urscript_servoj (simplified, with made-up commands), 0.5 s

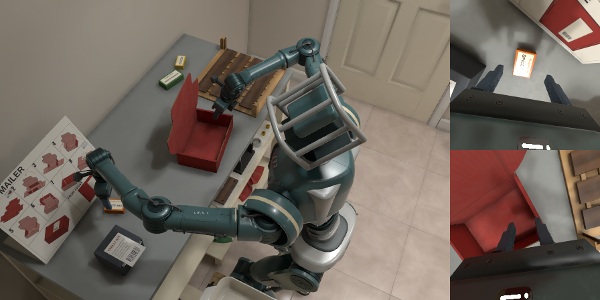R joints 104 48 -107 111 -101 71 -115, 499 -195 113, 34 1 -94, 0 -100 -1, 40. L joints 93 33 -99 48 -84 86 -135, 613 323 83, -1 2 -100, 49 -87 -2, 86. Torso joints 368. Base. Camera -162 762 1365, 34 -51 -79, -84 -55 0
right: servoj([1.8197, 0.8373, -1.8612, 1.9337, -1.7658, 1.2473, -1.9995])
right: rq_move(161)
left: servoj([1.6150, 0.5677, -1.7339, 0.8442, -1.4669, 1.5075, -2.3545])
left: rq_move(55)
set_torso([0.368])
set_base([0.000, 0.000, 0.0000])

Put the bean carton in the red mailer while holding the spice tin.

left: servoj([1.5118, 0.5577, -1.7380, 0.8122, -1.4838, 1.4018, -2.3719])
left: rq_move(72)
